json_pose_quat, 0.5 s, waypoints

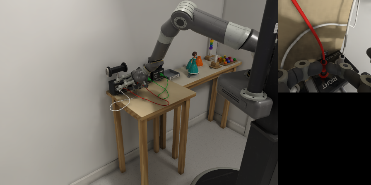R 635 484 44, 31 60 -73, -26 80 55, 5, tips 0 -17 160, 30 95 176, 0 12 162, -30 95 176. Camera -628 769 703, 85 -24 -47, -29 -96 -4
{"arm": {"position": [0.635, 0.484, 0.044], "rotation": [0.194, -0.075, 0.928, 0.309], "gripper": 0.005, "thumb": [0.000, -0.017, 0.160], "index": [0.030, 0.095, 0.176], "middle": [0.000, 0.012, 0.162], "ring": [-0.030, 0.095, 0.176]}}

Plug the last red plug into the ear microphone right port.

{"arm": {"position": [0.646, 0.488, 0.043], "rotation": [0.194, -0.078, 0.927, 0.310], "gripper": 0.000, "thumb": [0.000, 0.008, 0.142], "middle": [0.000, -0.024, 0.132]}}
